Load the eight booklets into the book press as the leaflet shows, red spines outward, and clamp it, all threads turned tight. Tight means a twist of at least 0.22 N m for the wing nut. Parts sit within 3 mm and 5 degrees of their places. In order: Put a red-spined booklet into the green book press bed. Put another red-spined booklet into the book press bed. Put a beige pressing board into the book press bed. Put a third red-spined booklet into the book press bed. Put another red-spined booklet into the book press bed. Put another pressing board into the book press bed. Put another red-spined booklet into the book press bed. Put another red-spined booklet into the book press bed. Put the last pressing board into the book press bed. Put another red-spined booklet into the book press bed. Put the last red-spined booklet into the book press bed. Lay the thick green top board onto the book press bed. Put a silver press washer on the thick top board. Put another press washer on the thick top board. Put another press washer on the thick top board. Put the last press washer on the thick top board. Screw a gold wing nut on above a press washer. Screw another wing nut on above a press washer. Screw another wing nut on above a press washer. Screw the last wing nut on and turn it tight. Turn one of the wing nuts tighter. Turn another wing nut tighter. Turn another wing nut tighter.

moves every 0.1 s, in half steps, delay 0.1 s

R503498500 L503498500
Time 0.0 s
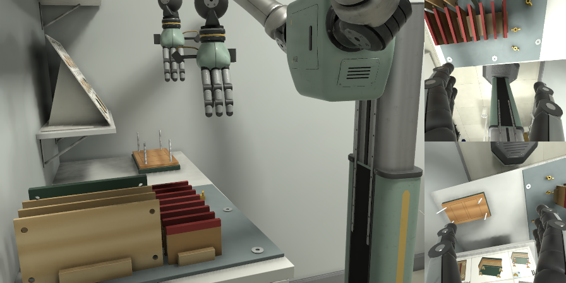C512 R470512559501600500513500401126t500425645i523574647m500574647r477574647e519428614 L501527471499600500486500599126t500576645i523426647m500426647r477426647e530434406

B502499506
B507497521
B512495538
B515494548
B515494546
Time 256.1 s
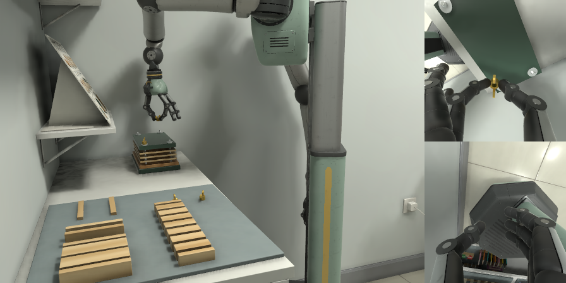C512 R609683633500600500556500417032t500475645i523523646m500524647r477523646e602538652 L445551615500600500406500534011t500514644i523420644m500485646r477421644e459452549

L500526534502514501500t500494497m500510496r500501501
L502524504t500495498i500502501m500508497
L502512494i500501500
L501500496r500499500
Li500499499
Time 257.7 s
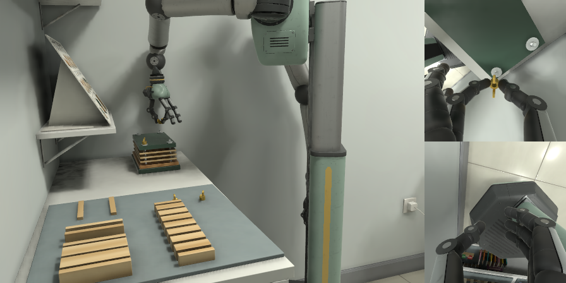C512 R609683633500600500556500417032t500475645i523523646m500524647r477523646e602538652 L445557625500600500411500546011t500514644i523421644m500485647r477420644e463455560

L497522498500500490500
L497522498500500493500
L497520498501500496500
L500516497
L502512497500500500500
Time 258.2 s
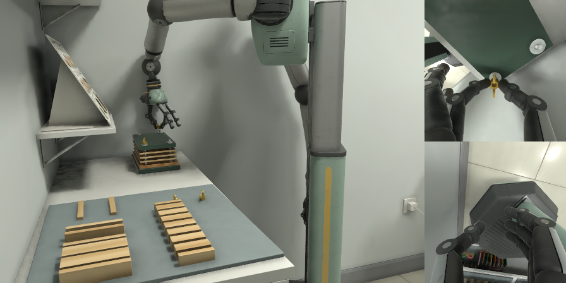C512 R609683633500600500556500417032t500475645i523523646m500524647r477523646e602538652 L444562625506600500411506546011t500514644i523421644m500485647r477420644e464460562

L501508498
L501504498
hold
L502500497
hold
hold
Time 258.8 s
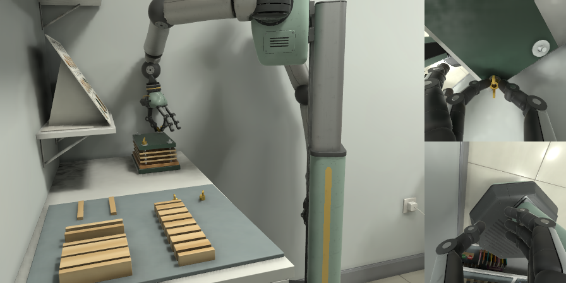C512 R609683633500600500556500417032t500475645i523523646m500524647r477523646e602538652 L444565625507600500411506546011t500514644i523421644m500485647r477420644e464461563

Lt500496499m500506498
Lt500499500m500502500
Lt500501500m500499500
L504498498499498502500
L508496496499494504500t500501500m500499500
L511492498500490507500t500501500m500499500
L521490508501488508500t500502500m500497500
L533490516500490507500t500506499i500492496m500493500r500493496
L545494509t500510499i500485492m500491500r500487492
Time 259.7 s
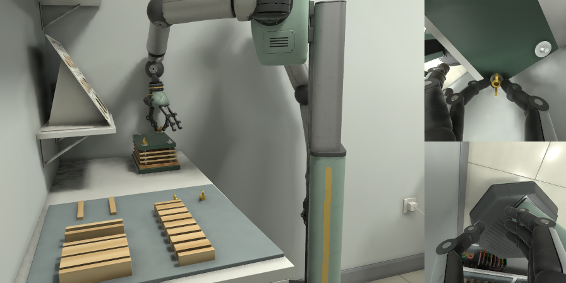C512 R609683633500600500556500417032t500475645i523523646m500524647r477523646e602538652 L445564626502600500408502540018t500519645i523421644m500483647r477420644e464461562

L549496496t500509499i500484490m500493500r500483489
L542498475t500506499i500488492r500487491
L527498458i500490493r500490492
L505498452t500499499i500493495r500494495
L480500452500498500500t500496499i500495496r500495496e486490464
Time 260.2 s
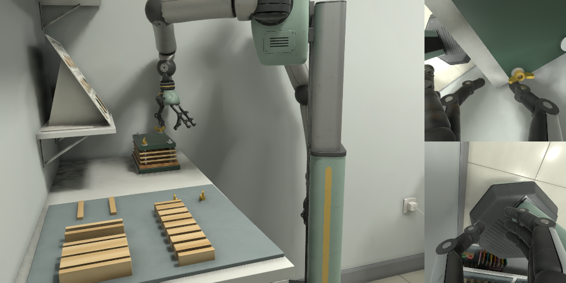C512 R609683633500600500556500417032t500475645i523523646m500524647r477523646e602538652 L456563624500600500408500538040t500533645i523402633m500475647r477402633e462460558

L461500468t500496499
L452500488t500497500
L455500515
L470500535
L495500545t500502501
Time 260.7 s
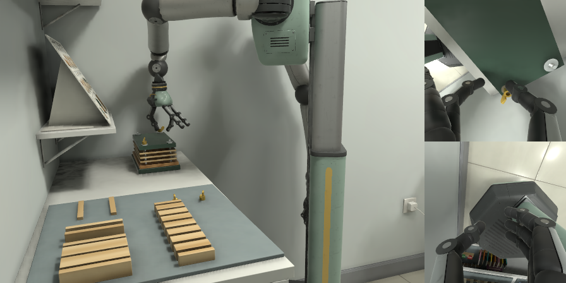C512 R609683633500600500556500417032t500475645i523523646m500524647r477523646e602538652 L447563619501600500407501538033t500525643i523398630m500475647r477397629e461459555

L518498544
L536498528t500502502
L548498509
L546498483
L535498464
